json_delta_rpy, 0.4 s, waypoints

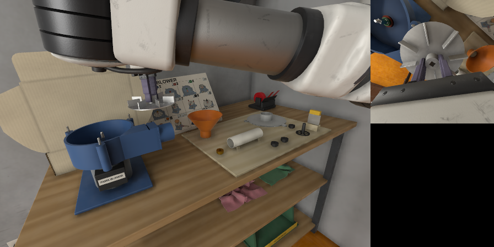R 729 177 250, -1 0 -100, 72 -70 0, 31. Base. Camera 186 326 362, 84 -40 -36, -46 -88 -9

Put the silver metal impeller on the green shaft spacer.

{"arm": {"position": {"x": -9.6, "y": 143.2, "z": -1.0}, "rotation": {"roll": -0.2, "pitch": 0.2, "yaw": -0.8}, "grip": 0.00}, "base": {"forward": -0.1, "left": -0.1, "turn_left": 0.0}}
